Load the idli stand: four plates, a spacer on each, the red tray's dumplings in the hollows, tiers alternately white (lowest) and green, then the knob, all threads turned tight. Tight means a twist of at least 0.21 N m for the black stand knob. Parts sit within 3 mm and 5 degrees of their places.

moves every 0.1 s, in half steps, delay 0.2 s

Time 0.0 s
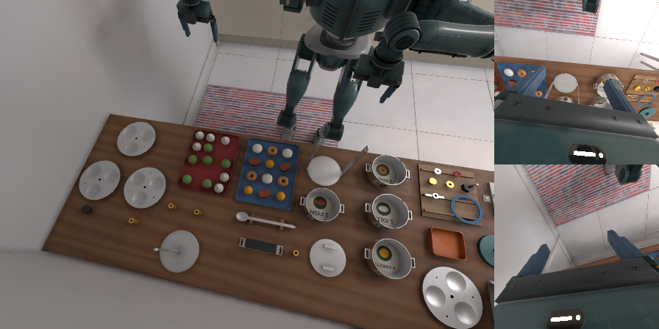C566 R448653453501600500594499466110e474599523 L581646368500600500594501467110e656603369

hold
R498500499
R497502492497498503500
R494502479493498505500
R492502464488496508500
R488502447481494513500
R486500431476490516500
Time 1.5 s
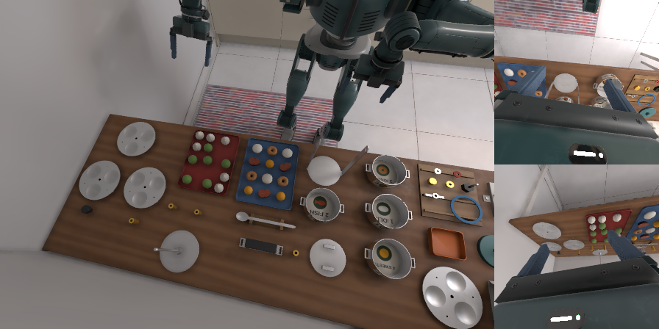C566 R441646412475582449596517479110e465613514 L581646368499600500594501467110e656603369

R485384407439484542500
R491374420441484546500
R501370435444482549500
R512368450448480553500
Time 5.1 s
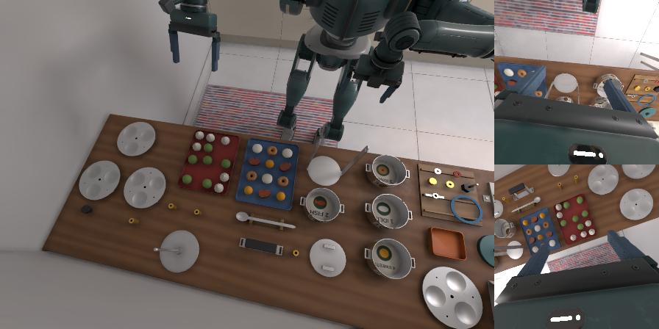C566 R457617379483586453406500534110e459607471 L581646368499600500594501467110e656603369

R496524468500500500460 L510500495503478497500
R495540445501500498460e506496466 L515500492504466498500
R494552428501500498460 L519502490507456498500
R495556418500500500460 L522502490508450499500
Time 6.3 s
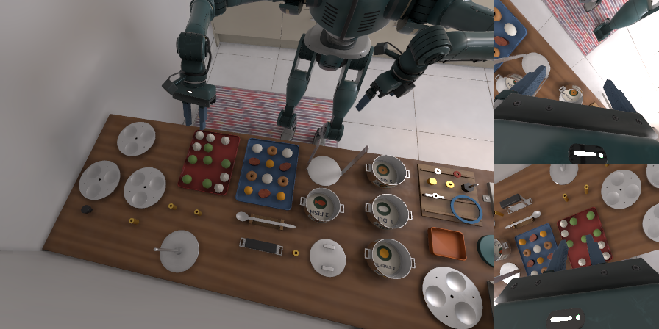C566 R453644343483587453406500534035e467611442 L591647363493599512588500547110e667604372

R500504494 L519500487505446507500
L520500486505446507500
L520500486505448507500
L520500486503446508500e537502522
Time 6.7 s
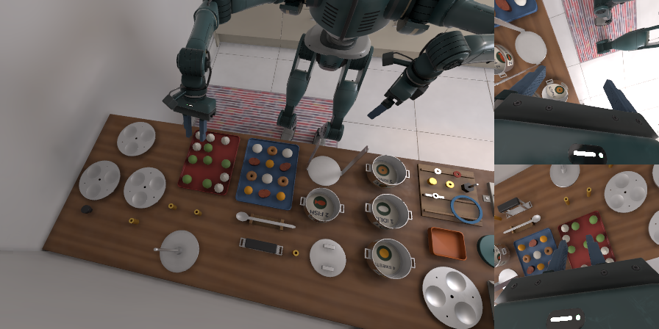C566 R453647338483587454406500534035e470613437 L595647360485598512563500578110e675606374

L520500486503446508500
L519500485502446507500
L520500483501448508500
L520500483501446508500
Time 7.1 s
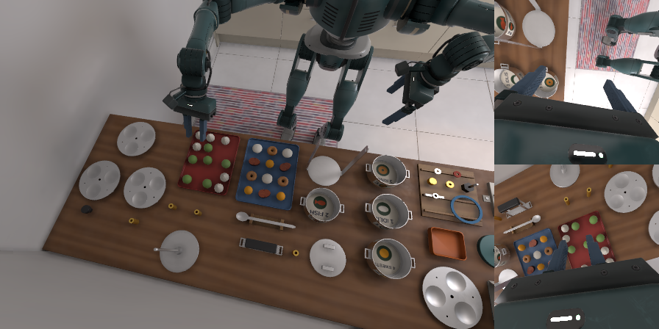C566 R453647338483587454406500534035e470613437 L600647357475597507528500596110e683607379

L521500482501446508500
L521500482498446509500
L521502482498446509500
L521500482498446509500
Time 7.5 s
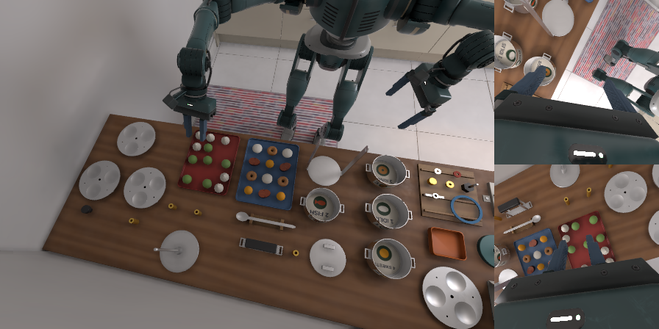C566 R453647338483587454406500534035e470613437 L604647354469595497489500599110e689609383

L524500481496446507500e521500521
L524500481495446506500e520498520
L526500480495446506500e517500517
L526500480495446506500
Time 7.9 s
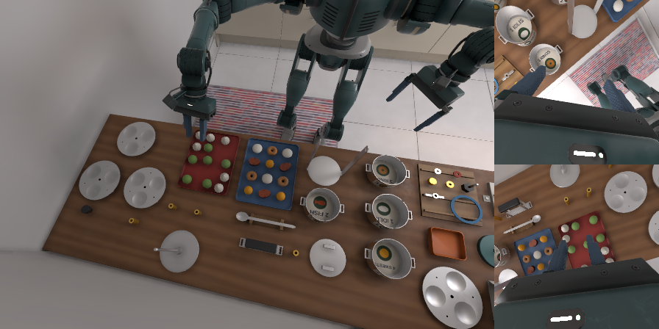C566 R453647338483587454406500534035e470612437 L609647350467593482451500587110e695610388

L527500481495446506500
L527500481493446505500
L526500483493446505500
L526500483492448503500
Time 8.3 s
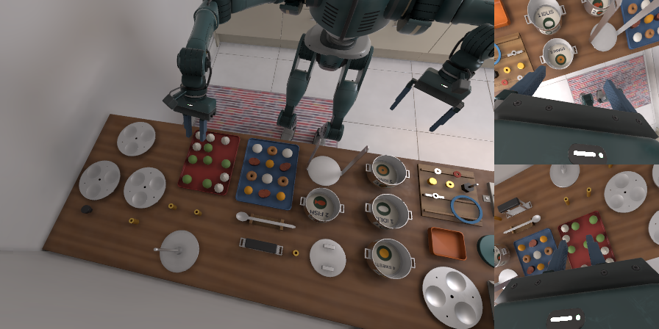C566 R453647338483587454406500534035e470613437 L614647346473590466421500562110e698611391

L526500486492452503500
L521500489493464502500
L514500493497474500500
L507500495
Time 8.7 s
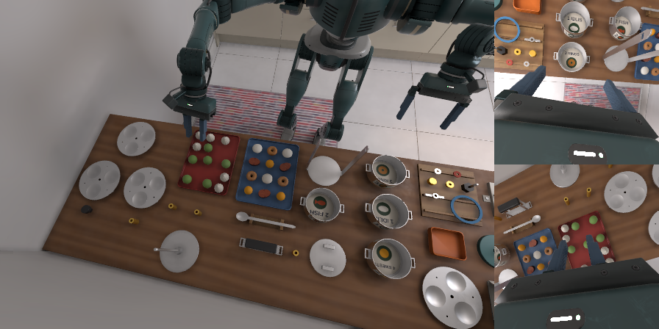C566 R453647338483587454406500535035e470613437 L620647342486587454404500529110e698611391

L501500498500496500500
hold
hold
hold
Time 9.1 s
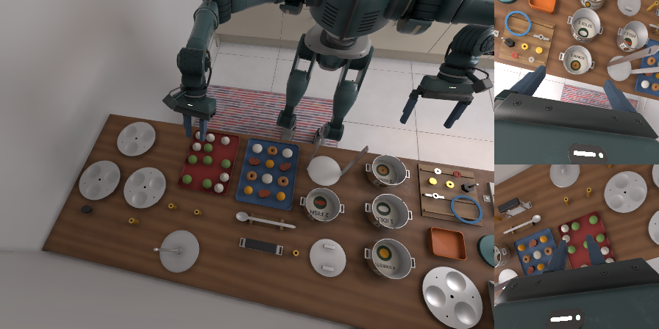C566 R453647338483587454406500534035e470613437 L622647341491587451401500517110e697610390

B506498502
B516494504
B528490507
B538487510
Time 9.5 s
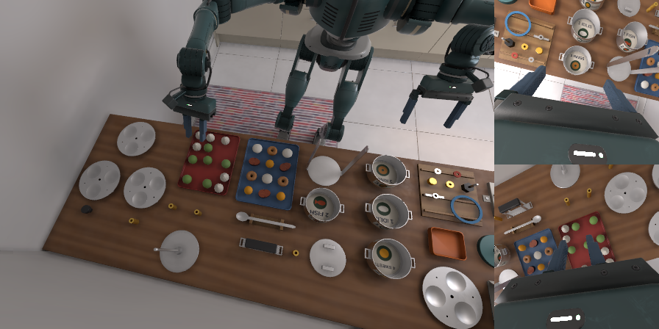C566 R453646336483587453406500534035e470613436 L621647341491587451401500517110e697610390

B547484513
B554482515
B559480517
L500502497 B562479517
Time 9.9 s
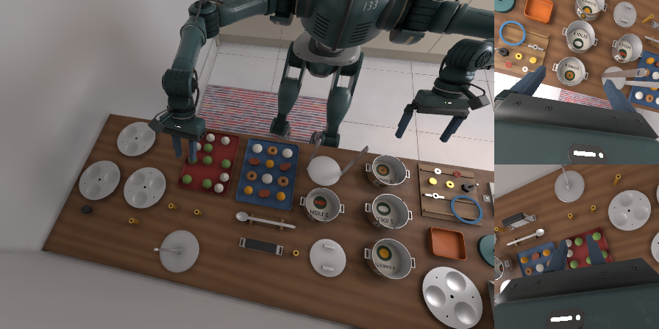C566 R445647318485587453405500531035e461613421 L614647327493587450401500514110e689610381

B564478518
B563479517
B559480516
B553482514
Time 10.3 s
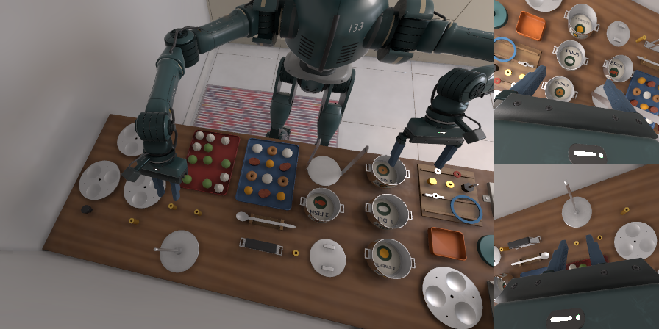C566 R436647288487587452403500526035e447613393 L604647306496587450400500508110e677610364

B545484513
B536487511
B526491508
B515495504
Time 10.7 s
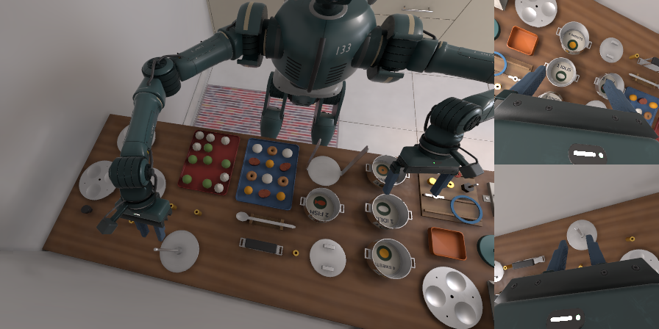C566 R430647264489587452402500522035e435613367 L597647289498587450400500504110e667610349

hold
hold
hold
hold
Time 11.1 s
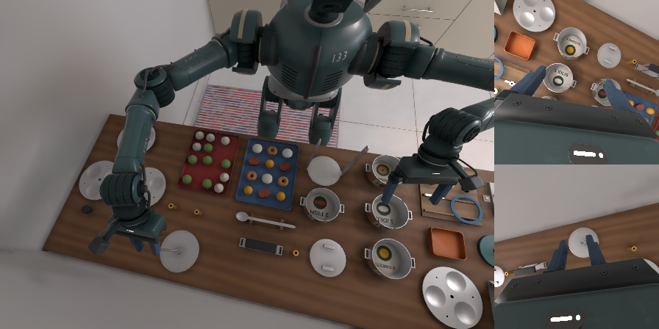C566 R428647258490587452402500521035e432613358 L595647284498587450400500503110e663610344

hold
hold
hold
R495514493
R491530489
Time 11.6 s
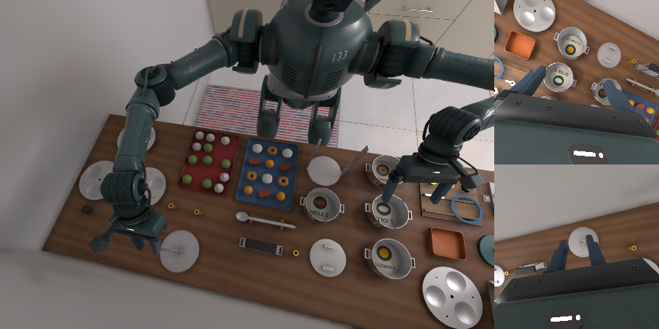C566 R429647258490587452402500521035e432613359 L596647285498587450400500503110e664610344

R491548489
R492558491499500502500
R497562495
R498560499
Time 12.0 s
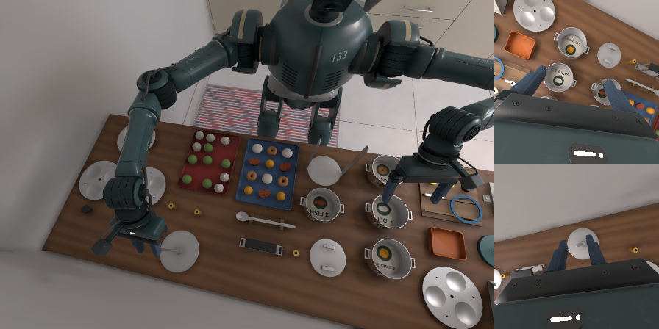C566 R427653256490587452402500521035e433615358 L595647285498587450400500503110e663610344

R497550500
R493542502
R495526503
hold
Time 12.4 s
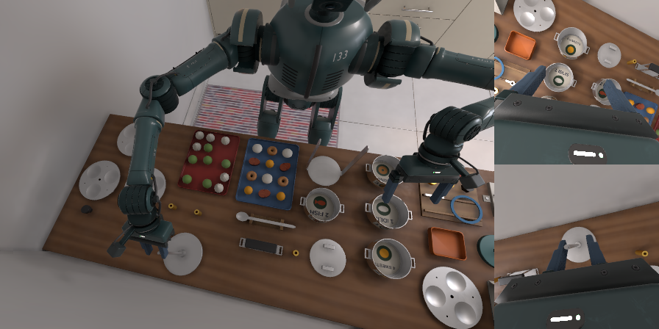C566 R427664255490586451402500521036e432620358 L596647285498587450400500503110e664610344

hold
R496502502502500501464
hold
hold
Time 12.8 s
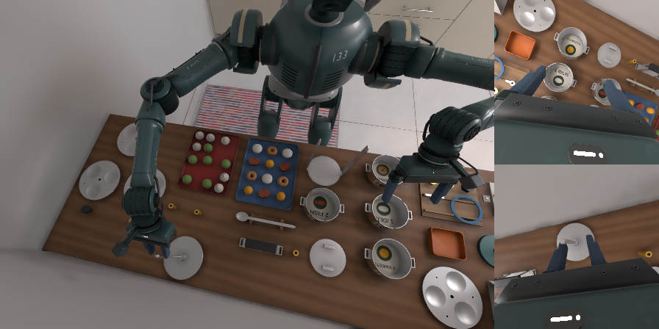C566 R427667255490586451402500521036e431622358 L596647285498587450400500503110e664610344

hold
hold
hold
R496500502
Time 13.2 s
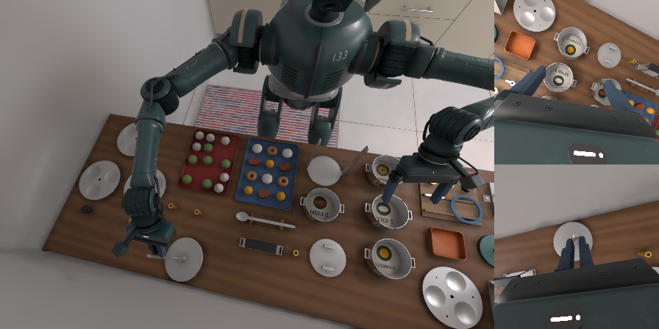C566 R427667255490586451402500520008e431622358 L596647285498587450400500503110e663610344

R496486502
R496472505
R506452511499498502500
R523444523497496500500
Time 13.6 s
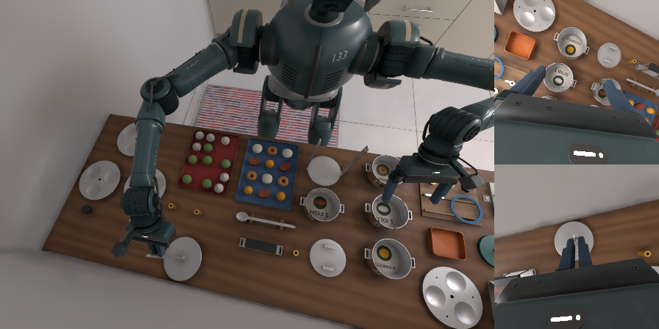C566 R427666256490587452402500521008e432621358 L595647285498587450400500503110e663610344

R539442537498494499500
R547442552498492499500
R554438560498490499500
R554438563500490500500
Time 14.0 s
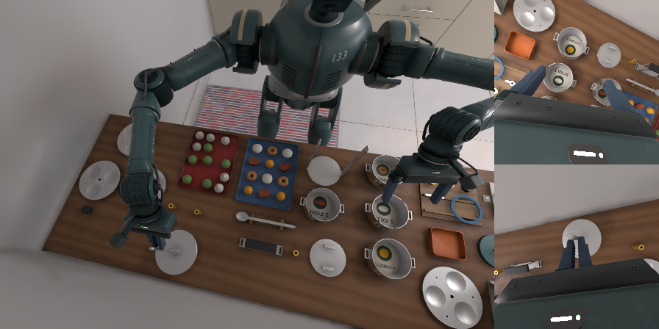C566 R432656261491587451402500518008e428617362 L595647285498587450400500503110e663610344

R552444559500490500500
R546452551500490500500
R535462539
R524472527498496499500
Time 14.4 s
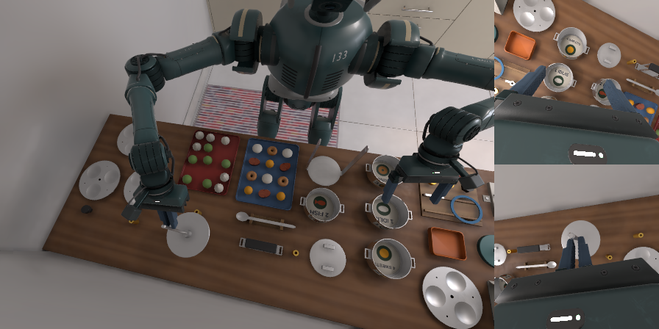C566 R443645274494587451401499511007e423613371 L595647285498587450400500503110e663610344

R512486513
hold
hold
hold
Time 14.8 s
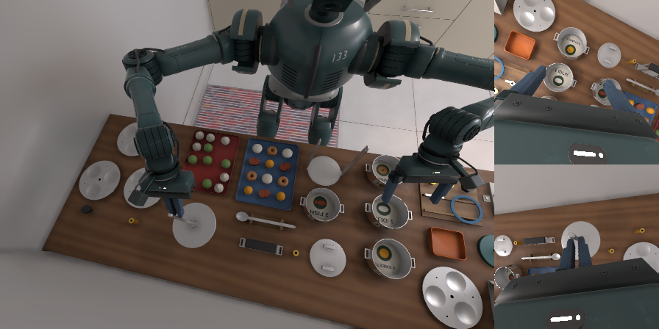C566 R447641278496587450400500508007e421611374 L595647285498587450400500503110e663610344

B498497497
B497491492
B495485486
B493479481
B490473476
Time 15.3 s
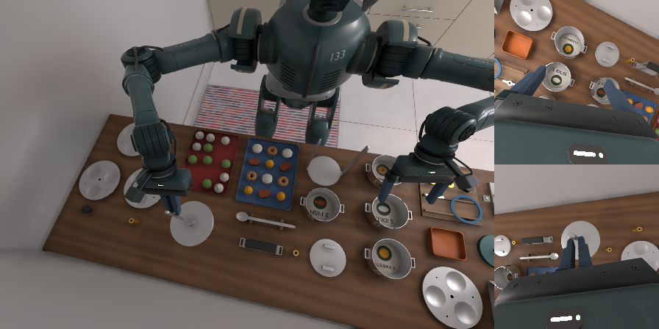C566 R443641281495587450400500509007e420611376 L592647285497587450400500505110e662610344

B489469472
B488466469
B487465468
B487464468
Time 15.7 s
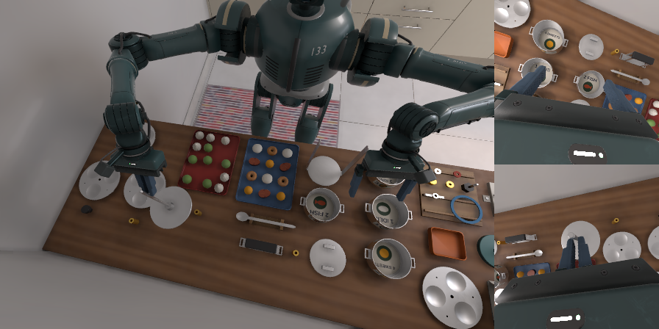C566 R423641296491587451401500517007e408611391 L572647289494587451401500512110e647610342

B487465468
B488467469
B489470472
B491474476
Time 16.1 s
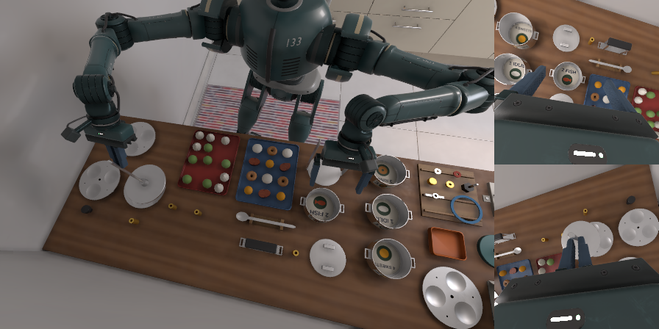C566 R399641317487587452403500526007e394611412 L547647296489587451402500521110e627610342

B493479481
B495485486
B497491492
hold
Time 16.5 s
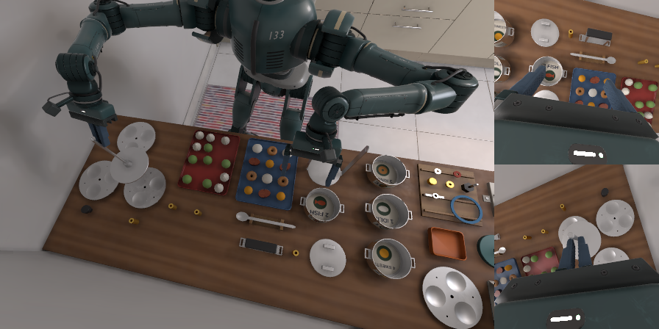C566 R384641333484587453405500532007e384611430 L529647302486587452404500528110e611610342

hold
hold
hold
hold
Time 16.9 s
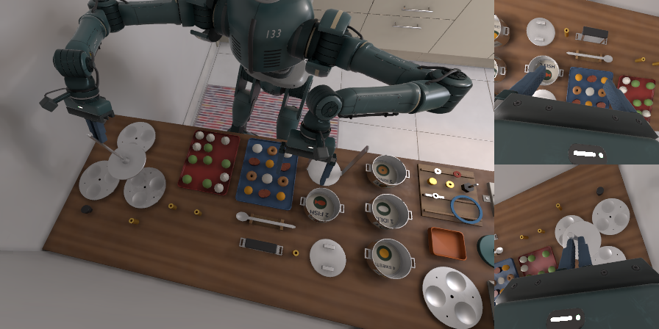C566 R382641335483587453406500533007e382611434 L527647303486587452404500529110e608610343

R512506511500498500500
R525518520500496500500
R540532533498494499500
R550542544498494499500
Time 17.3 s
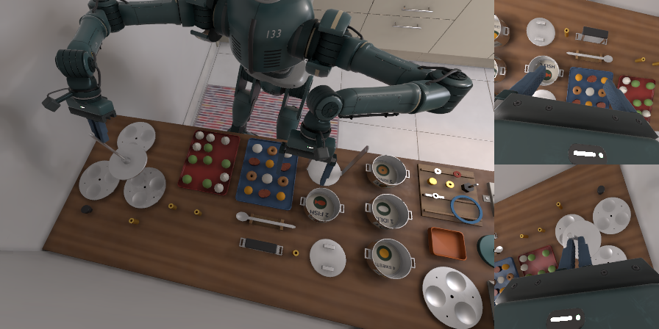C566 R384642336484587453405500532007e382612434 L527647303485587452404500529110e608610343

R560548550500492500500
R564552551500490500500
R561550548500490500500
R554544545500492500500
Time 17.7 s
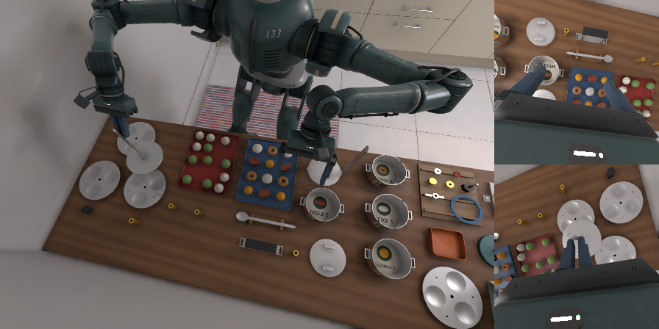C566 R395652345486587452404500528007e380616442 L527647303485587452404500529110e608610343

R542532534500494500500
R528520522500496500500
R514508512
hold
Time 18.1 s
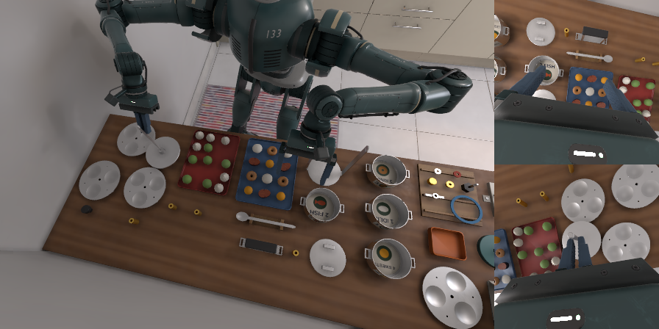C566 R405661353489587451402500522007e379619448 L527647303485587452404500529110e608610343

hold
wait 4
R501494498
hold
R500496500
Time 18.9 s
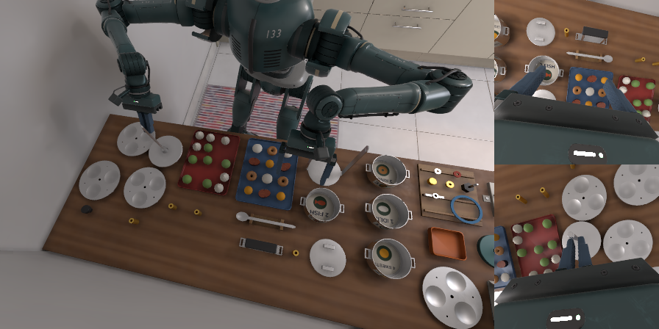C566 R406662354489587451402500522007e379620449 L527647303485587452404500529110e608610343

hold
R502498501
R503506500499500502500
R506514500
R506518500
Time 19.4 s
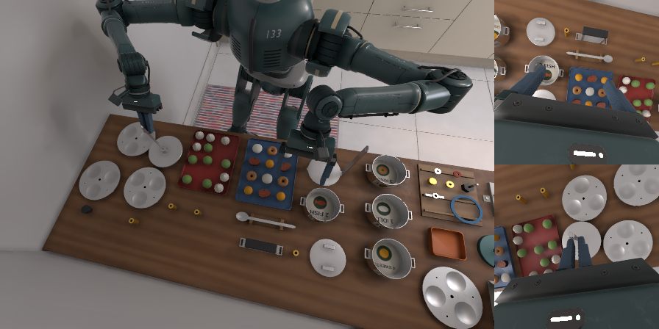C566 R406662354489587451402500522007e379620449 L527647303485587452404500529110e608610343

R503518500e500502500
R500516500e499500504
R500512500e499502504
R502508501e500504500
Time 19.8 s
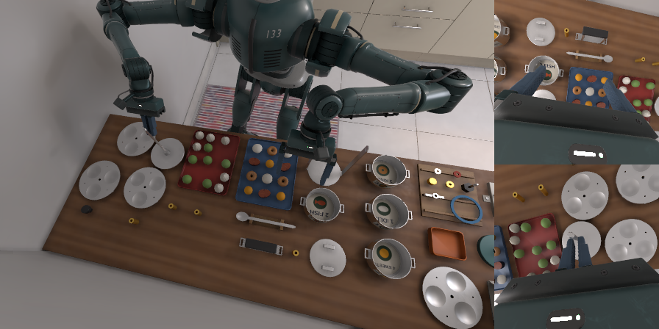C566 R407666354489587451402500522007e379621448 L527647303485587452404500529110e608610343

hold
hold
hold
R500494503
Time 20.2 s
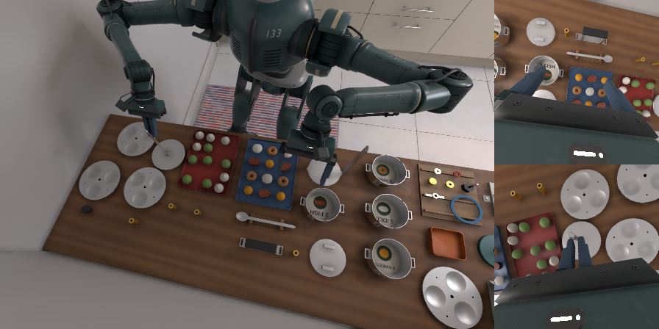C566 R407668354489587451402500522007e379621448 L527647303485587452404500529110e608610343

R502492507
R504492511
R504496514
R504498514
R502500513
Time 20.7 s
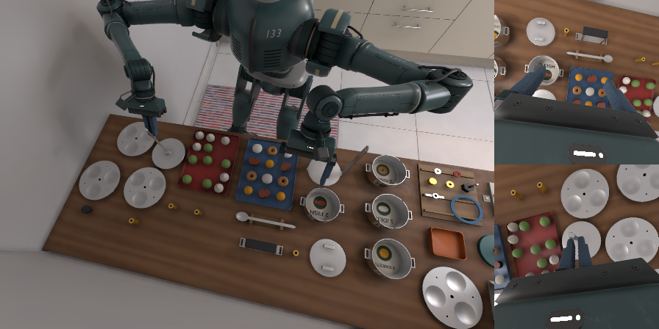C566 R407667355489587451402500522007e379621449 L527647303485587452404500529110e608610343

R502504507
R500508503500500500522
hold
R500500500
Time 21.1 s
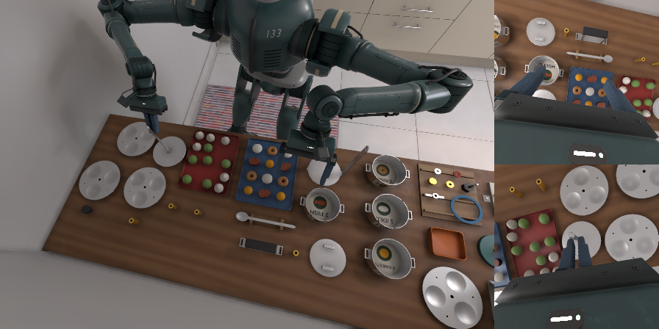C566 R408668357489587451402500522007e379622451 L527647303485587452404500529110e608610343

hold
hold
hold
R500498500 L500500500500500500460
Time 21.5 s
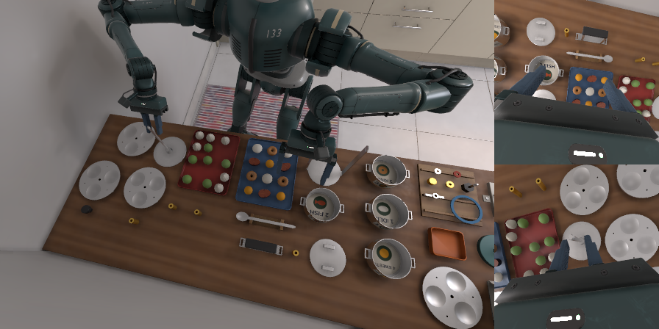C566 R408669357489586451402500522029e379622451 L527647303485587452404500529110e608610343

R500484503 L500500500500500500460
R502464507 L500500500500500500460
R504442511 L500500500500500500460
R504432511500500500470 L500500500500500500460
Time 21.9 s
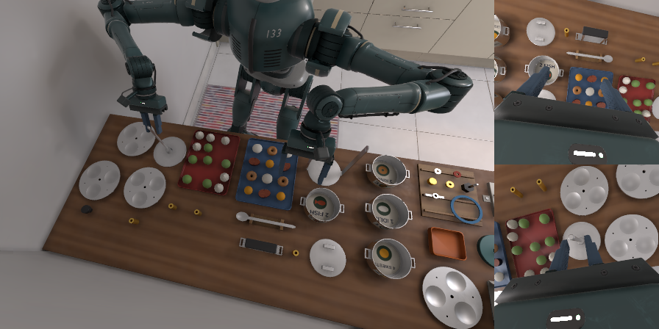C566 R408666357489587451402500522029e379622451 L527647303485587452404500529092e608610343

R504440511e502474507 L500500500500500500460
R502458510e502478507 L500500500500500500460
R500478506500500500500e500492506 L500498500500500500460
L500498500500500500460
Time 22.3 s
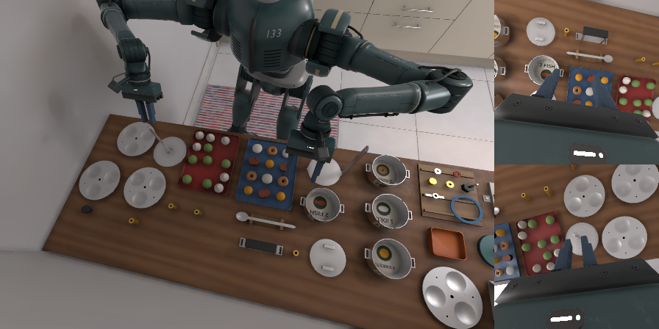C566 R408654360489586451402500522014e379618452 L527647303486587452404500529056e608610343

L500500500500500500460
L500500500500500500466
hold
hold
